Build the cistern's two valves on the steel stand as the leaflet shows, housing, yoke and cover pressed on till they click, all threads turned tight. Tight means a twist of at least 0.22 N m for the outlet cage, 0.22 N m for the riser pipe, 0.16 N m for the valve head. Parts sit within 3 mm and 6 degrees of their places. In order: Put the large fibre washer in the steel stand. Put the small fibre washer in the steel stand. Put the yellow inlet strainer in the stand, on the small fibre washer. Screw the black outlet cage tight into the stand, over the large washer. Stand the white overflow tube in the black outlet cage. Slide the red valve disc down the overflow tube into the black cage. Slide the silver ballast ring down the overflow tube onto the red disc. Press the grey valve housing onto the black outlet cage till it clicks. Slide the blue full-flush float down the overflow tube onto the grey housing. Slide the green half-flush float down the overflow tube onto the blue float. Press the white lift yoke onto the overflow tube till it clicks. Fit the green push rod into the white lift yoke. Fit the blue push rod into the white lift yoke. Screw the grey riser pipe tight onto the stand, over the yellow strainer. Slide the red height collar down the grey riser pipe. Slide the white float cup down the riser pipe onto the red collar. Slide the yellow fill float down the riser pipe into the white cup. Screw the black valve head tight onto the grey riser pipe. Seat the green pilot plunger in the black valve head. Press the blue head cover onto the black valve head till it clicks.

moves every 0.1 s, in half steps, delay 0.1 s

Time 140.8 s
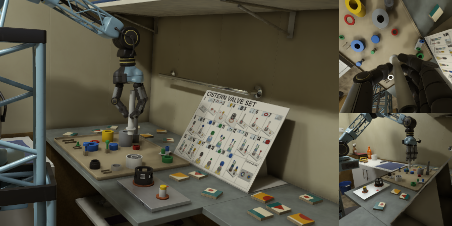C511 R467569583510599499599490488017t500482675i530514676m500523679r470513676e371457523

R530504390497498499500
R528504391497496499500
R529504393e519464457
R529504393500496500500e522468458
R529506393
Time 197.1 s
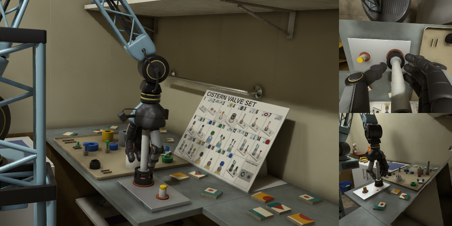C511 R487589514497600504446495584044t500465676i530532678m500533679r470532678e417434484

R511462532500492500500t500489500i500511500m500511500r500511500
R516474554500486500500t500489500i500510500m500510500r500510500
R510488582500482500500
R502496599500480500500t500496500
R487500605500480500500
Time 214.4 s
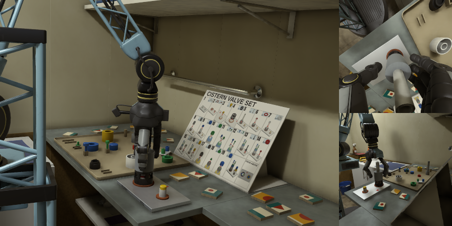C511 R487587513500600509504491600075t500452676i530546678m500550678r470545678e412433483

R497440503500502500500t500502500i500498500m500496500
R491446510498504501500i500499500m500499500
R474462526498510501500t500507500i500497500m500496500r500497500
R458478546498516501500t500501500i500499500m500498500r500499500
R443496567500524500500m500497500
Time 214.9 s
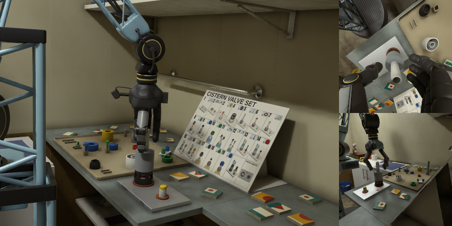C511 R485574516500600508507492599070t500454676i530544678m500547678r470544678e406429472

R434506582500528500500r500501500e467504525
R434514590500528500500e467508540
R433514595500528500500
R438516595500528500500
R439518593500528500500
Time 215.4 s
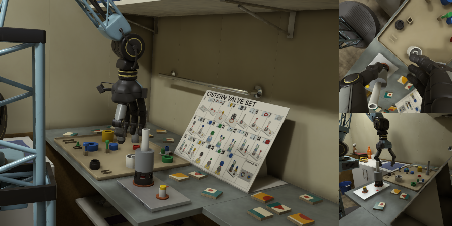C511 R470575533502600507528492596067t500454676i530544678m500545678r470544678e398430478

R439518593500528500500
R437518593503528501500
R439520593503528501500
R439520593503528501500
R440522594500528500500e448536567
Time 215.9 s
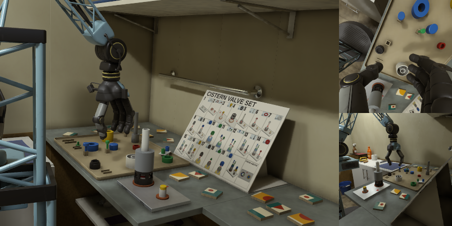C511 R453580559504600506553493584067t500454676i530544678m500545678r470544678e388436493

R439522593500530500500e444542569
R441526592500530500500e445544566
R443530591503528501500e453546563
R448534582503526501500
R452538572502524499500
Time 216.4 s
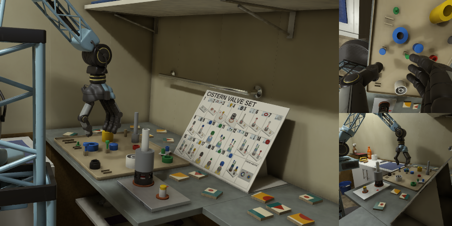C511 R437586582505600504573493568067t500454676i530544678m500545678r470544678e374446510

R461536557502522499500
R470532543501518502500
R482524529501512502500
R490518517503508501500
R494510507
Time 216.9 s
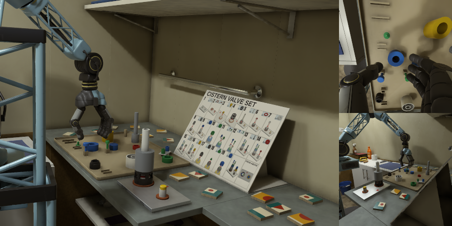C511 R428594596506600503584494554067t500454676i530544678m500545678r470544678e366457521

hold
hold
hold
hold
R500506500
R500514500
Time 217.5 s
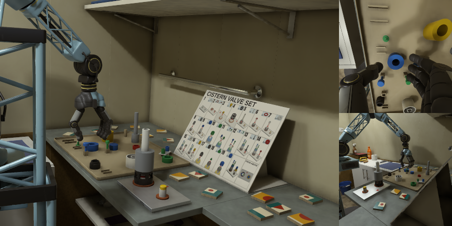C511 R427596597506600504585493552067t500454676i530544678m500545678r470544678e366457522

R500526500
R502532499
R502532499
R499528498
R497520499
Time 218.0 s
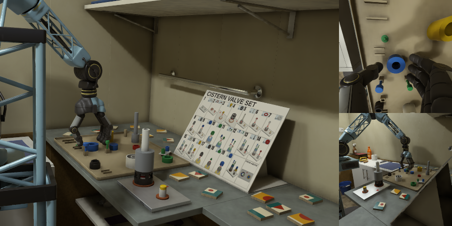C511 R428602597506600504585493552067t500454676i530544678m500545678r470544678e367460525

R500512500
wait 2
R500500500
Rt500503500i500497500m500497500r500497500
Rt500507500i500493500m500493500r500493500
Rt500510500i500490500m500490500r500490500
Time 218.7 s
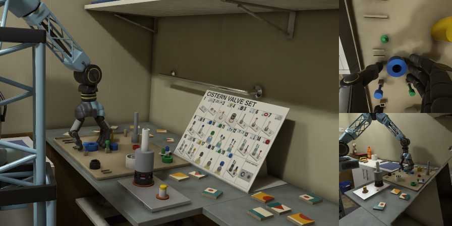C511 R427605597506600504585493552066t500455676i530543678m500544678r470544678e367461527

Rt500512500i500488500m500488500r500489500
Rt500503500i500499500m500498500r500499500
Rt500504499i500498500m500498500r500498500
Rt500508498i500497499m500496499r500497499
Rt500514496i500493498m500491498r500493498
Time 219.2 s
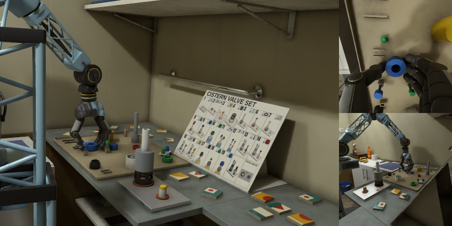C511 R427605597506600504585493552049t500464676i530534678m500536678r470535678e367461526

Rr500494499
Rt500512497i500494499m500488497r500494499
Rm500486497r500496500
Rt500510498
Ri500498500m500485497r500498500
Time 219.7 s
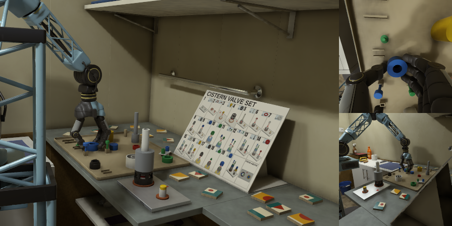C511 R427605597506600504585493552045t500469674i530526676m500537678r470526676e367461526

R500498500t500511498m500484497
R500490500
R499478498i500498500m500483497r500499500
R501460491500504500500
R501444482499508498500
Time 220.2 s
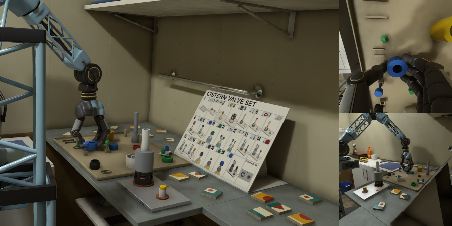C511 R427604597506600504585493552045t500469675i530525676m500537678r470525676e367460525

R505432461499514498500t500512497i500497500m500482497r500498500e482464451
R513426443500522500500e484458442
R526432426498526501500
R536440420498528501500
R545452416498528501500
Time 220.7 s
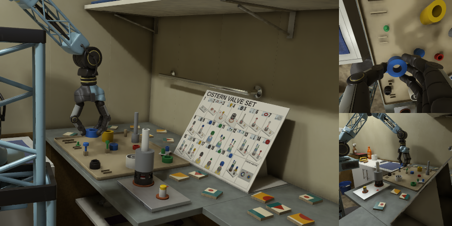C511 R430587586506600504591493540045t500469675i530524677m500537679r470523676e365450513

R551456414498528501500
R554460412497528499500t500511497i500499499m500484496r500501500
R555462414497528499500t500510497
R553462413497528499500e510476457
R553462413498528501500e510476457
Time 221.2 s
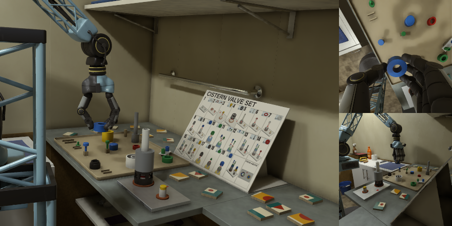C511 R442577567507600502598493519045t500469675i530524677m500537679r470523676e369441499

R553462413497528499500t500512497i500498500m500483496
R554462412497528499500r500499500
R554462412497528499500
R554464412497528499500i500498499
R555464414497528499500
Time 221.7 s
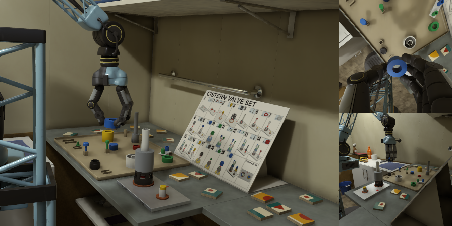C511 R457566543507600500599493492045t500469675i530523677m500536679r470523676e373434486

R555468414497528499500e509490475
R557472413498526501500e510492483
R559478413497526499500
R556486422497524499500
R550492432499522498500
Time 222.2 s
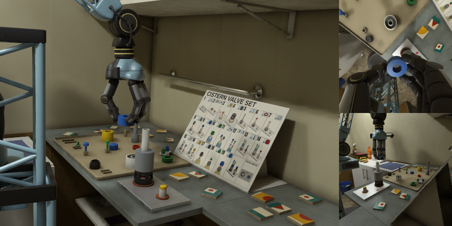C511 R471558521506600498595494469045t500469675i530523676m500536679r470522676e377431479

R542498444499518498500
R534500456497514499500
R522502474498508501500
R514502486498504501500
R507502491499502498500
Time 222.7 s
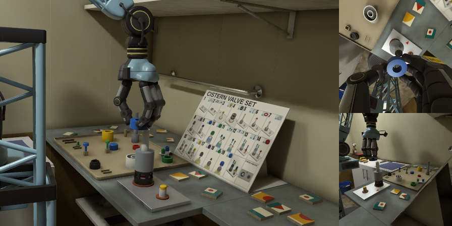C511 R481558508506600497589493455045t500469675i530523676m500536679r470523676e382431479

R503500497499502498500
R500500500
Rt500511497i500499500r500501500
hold
hold
hold
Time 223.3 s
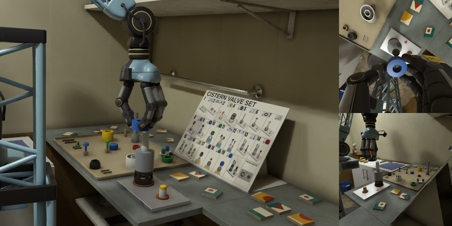C511 R482558507506600497589493454045t500469675i530524677m500536679r470523676e382431480

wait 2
R502500506
R505502513
R511502526497500499500
R516502532497500497500
R516502532497500497500
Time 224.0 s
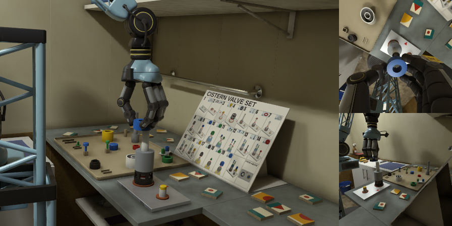C511 R484558510507600496589492454045t500469675i530524677m500536679r470523676e383432483

R511504526498500496500
R506506515
R502508506
R500510500
R500508500
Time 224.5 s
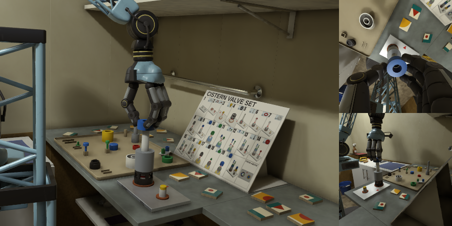C511 R486560515509599494588490454045t500469675i530524677m500536679r470523676e383434490

R500506500
R500504500
hold
hold
R500500500i500498499m500482495
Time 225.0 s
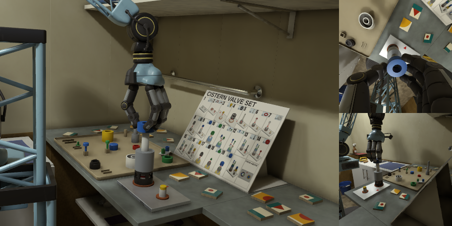C511 R485561515509599494588490454045t500469675i530524677m500536679r470523676e384435490

hold
hold
R500506500
R500514500
R500526500
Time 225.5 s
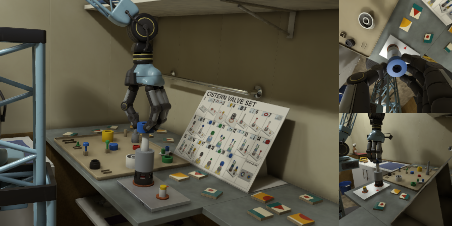C511 R485562515509599494588490454044t500469675i530523676m500536679r470523676e384435490

R500538500
R499546498
R500550500
R500544500
R500536500
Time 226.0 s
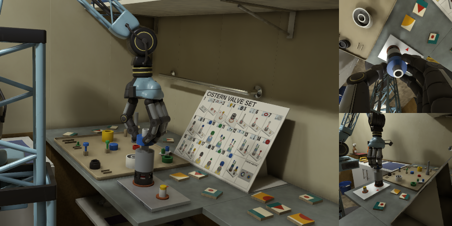C511 R486573515509599494588490454044t500469676i530523676m500536679r470523676e387437496

R500522500
R500514500
hold
hold
hold
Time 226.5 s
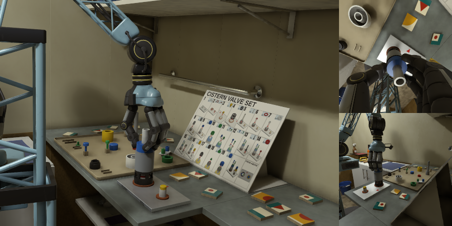C511 R486577515509599494588490454044t500469675i530523676m500536679r470523676e389439499

Rt500509498i500499500m500486497r500499500
Rt500503499m500495499r500499500
Rt500499500i500501500m500501500r500501500
hold
Rt500499500i500501500r500502500
Rt500499500i500501500m500501500r500502500
Rt500497500i500503500m500503500r500504500
Rt500492500i500510501m500506500r500510501
Rt500489500i500515501m500508499r500514501
Ri500514501r500514501
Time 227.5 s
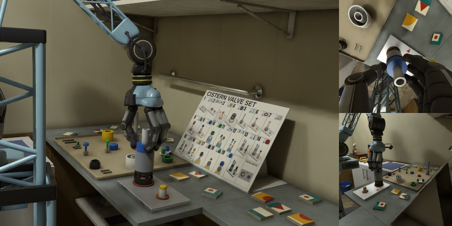C511 R486577515509599494588490454056t500463676i530530677m500542679r470530677e389439499

Rm500503500
Ri500505500m500499500
Rm500498500
Rm500497500
Rm500497500
Rr500501501
Ri500500501
hold
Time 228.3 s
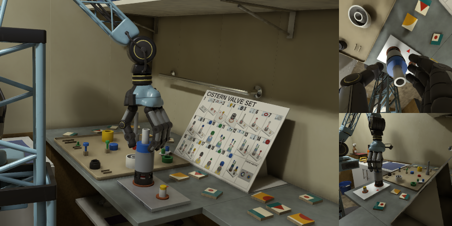C511 R486577515509599494588490454064t500456675i530542678m500543678r470543678e389439499

R500496500
R500486500
R500472500t500503501i500496500m500496500r500496500
R500458500t500501500i500499500m500499500r500499500
R504458505t500506499i500496499m500497499r500496499
R511468517t500502500i500498500m500498500r500497500
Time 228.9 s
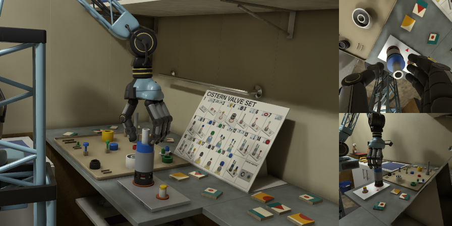C511 R486571515509599495588490454061t500457676i530540678m500541678r470541678e388437496

R524486536499502503500t500503500i500498500m500498500r500498500
R534506555t500508499i500495500m500495500r500495500
R539524573501504502500t500500501i500499500m500499500r500499500
R537536584503504501500t500499500
R533542590503504501500m500501500
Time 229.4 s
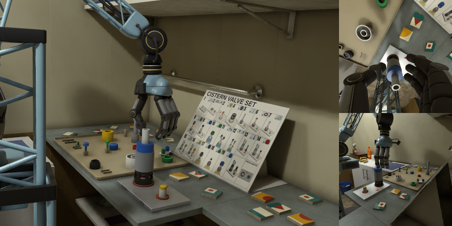C511 R493571528507600494588491453052t500462676i530537678m500537678r470537678e391441504

R528548592503506501500t500498500i500501500r500501500
R526552593504506500500
R523552592504506500500e525560570
R522552590504506500500
R521554591504508500500
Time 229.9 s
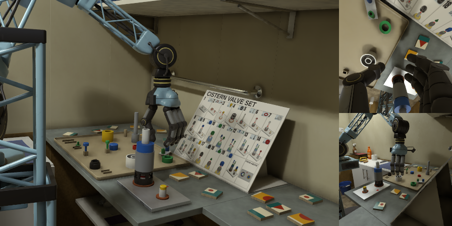C511 R499583551505600495585493448055t500460676i530538678m500538678r470538678e398456524

R521550587504508500500
R520546578503506501500
R516538565503504501500
R512530554504504498500
R509520537
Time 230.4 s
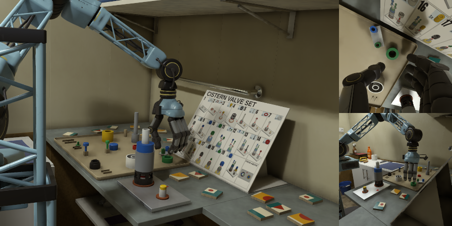C511 R504595571504600496582494444055t500460676i530538678m500538678r470538678e405471538

R506512526
R503508512
hold
hold
hold
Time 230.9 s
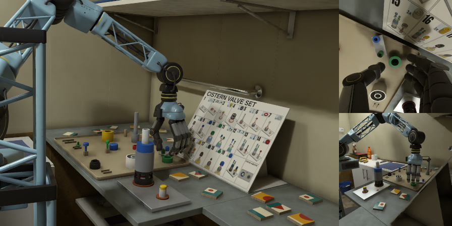C511 R505597575505600497582494443055t500460676i530538678m500538678r470538678e406475541

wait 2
R500504500
R500512500
R498524501501502502500
R498530501
R498530501500500500500
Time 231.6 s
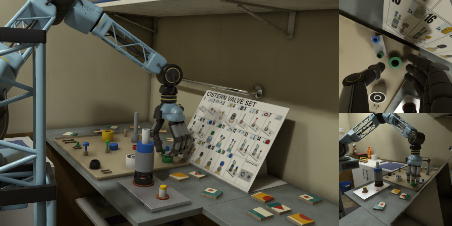C511 R505599575505600497582494443055t500460676i530538678m500538678r470538678e407476541

R500526500
R500518500
R502510499
R500504500
hold
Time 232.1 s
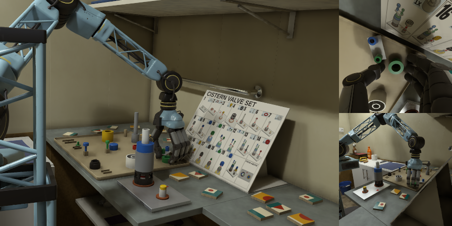C511 R505605576504600497582495442055t500460676i530538678m500538678r470538678e408478543

hold
Rt500503500i500496500m500497500r500496500
Rt500507500i500493500m500493500r500493500
Rt500510500i500490500m500490500r500490500
Rt500512500i500489500m500489500r500489500
Rt500510500i500495500m500495500r500495500
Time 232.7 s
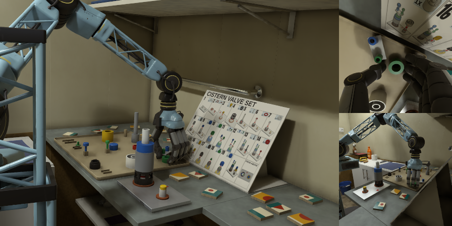C511 R504606576504600497582495442048t500463676i530533678m500534678r470533678e408478543

Rt500499500i500495500m500501500r500495500
Rt500502499i500500499m500497499r500500499
Rt500505498i500498499m500494498r500498499
Rt500509498i500497499m500493499r500497499
hold
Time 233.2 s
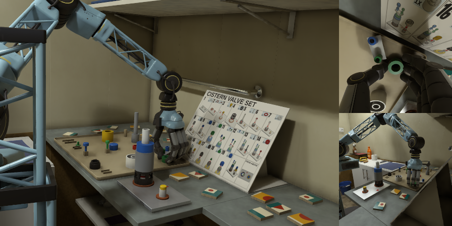C511 R504606576504600497582495442037t500470676i530525677m500530678r470525677e408478543

Rt500508498m500492499
Rt500508498i500497500m500490498r500497500
Rm500489497
hold
Rm500488497
hold
R499492498
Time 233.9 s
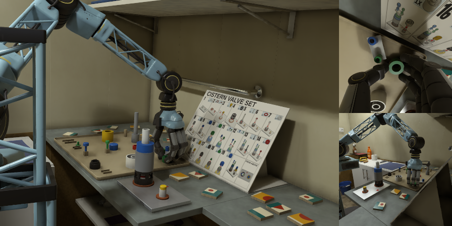C511 R504606576504600497582495442035t500472675i530520677m500530678r470520677e408478543

R499480498
R494462492500504500500e485484491
R490448480500508500500e476474484
R478438462500516500500
R471430445500524500500
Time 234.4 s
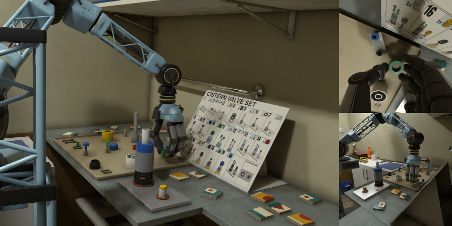C511 R503599574504600497580495440035t500472675i530520677m500530678r470520677e405475541

R466428434500528500500
R464430430498530501500
R462432429498532501500
R461432427498532501500
R460432426498532501500e449458456
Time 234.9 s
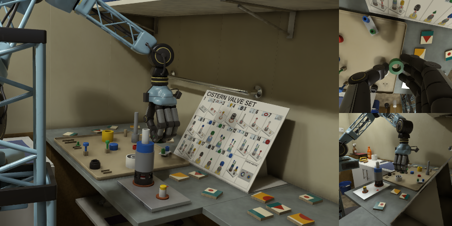C511 R494580556504600497561495421035t500472675i530520677m500530678r470520677e394461530

R462434425498532501500e449462456
R462436425496532502500e450464454
R461438423496530502500e454466452
R464444420498530501500e455470454
R467454416498530501500
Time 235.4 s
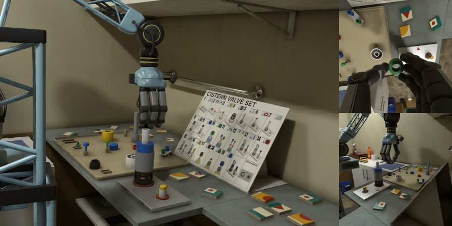C511 R485564536502600496538495408035t500472675i530520677m500530678r470520677e381450516

R474470418498528501500
R481484423496524502500
R486496436496520502500
R490500450498516501500
R494502466498510501500
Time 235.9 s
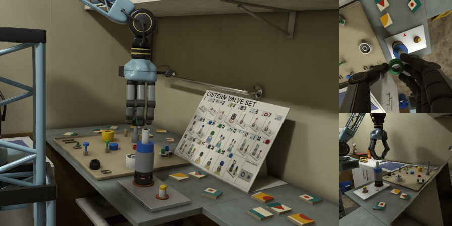C511 R480558518501600496517495402035t500472675i530520677m500530678r470520677e373445507

R498502479
R499502492498502501500
R498502496
R499500498
hold
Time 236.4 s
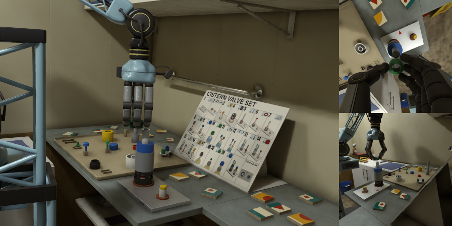C511 R479559514501600495513495401035t500472675i530520677m500530678r470520677e373444506

hold
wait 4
R507500501
R514500503498500501500
R524502505
R530502505496500502500
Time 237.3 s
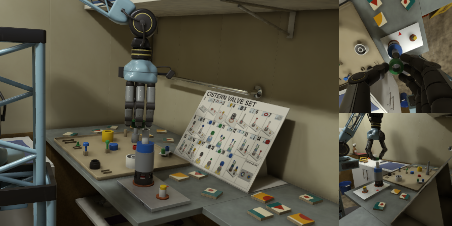C511 R481559514500600494513494401035t500472675i530520677m500530678r470520677e374445507

R530504505
R523506503
R512506502
R504506500
R500506500
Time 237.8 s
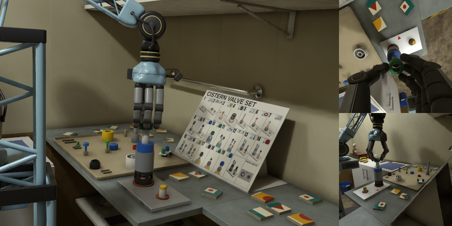C511 R486560515500600493513493401035t500472675i530520677m500530678r470520677e380447512

R500508500
R500506500
R500506500
hold
hold
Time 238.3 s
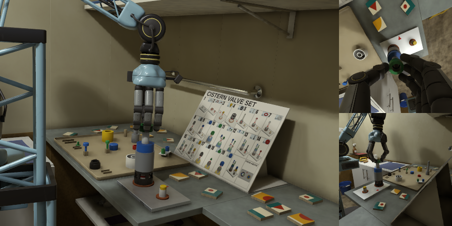C511 R486562515500600493513493401035t500472675i530520677m500530678r470520677e381447512

hold
R500504500
R500512500
R500524500
R500532500
R500534500
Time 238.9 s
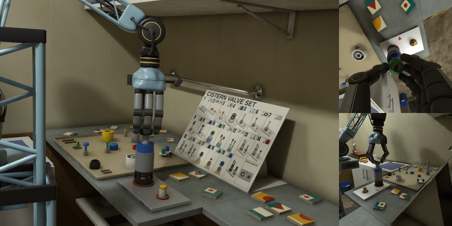C511 R487565515500600493513493401035t500472675i530520677m500530678r470520677e382447513

R499530498
R499522498
R500514500
hold
hold
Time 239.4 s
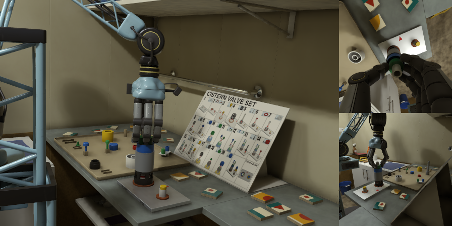C511 R487571515500600493513493401035t500472675i530520677m500530678r470520677e384449516

R500500500
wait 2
Rt500504500m500494499
Rt500501500m500499500
Rt500499500i500501500m500501500r500501500
hold
Rt500499500i500502500m500501500r500502500
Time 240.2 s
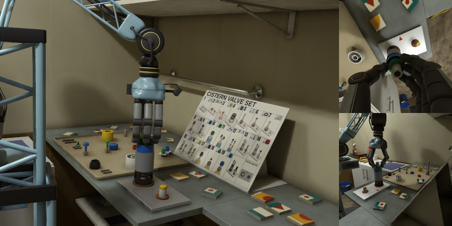C511 R487571515500600493513493401038t500471676i530521677m500532679r470521677e384449516

Rt500499500i500502500r500502500
Rt500495499i500506500m500505499r500506500
Rt500490500i500513501m500507500r500513501
Ri500513501r500513501
Rt500495501m500503500
Rt500498500i500505500m500500499r500505500
Rm500498499
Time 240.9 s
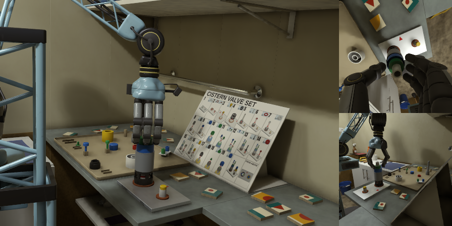C511 R487571515500600493513493401053t500462676i530534678m500539679r470534678e384449516

hold
hold
R500490500
R500478500t500498500i500502500m500501500r500502500
R501462502500502500500t500494500i500506500m500505500r500506500
R501450508t500491500i500509500m500508500r500509500
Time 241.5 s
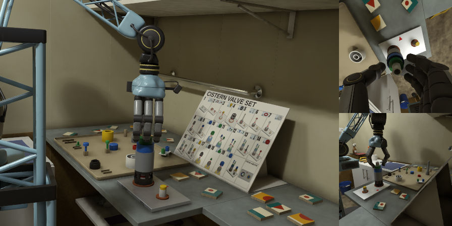C511 R486568515500600493513493401053t500461676i530537678m500537678r470537678e383449515

R505448528498506501500
R509456553500510500500
R516478580500514500500
R520500596500518500500
R520522600500520500500
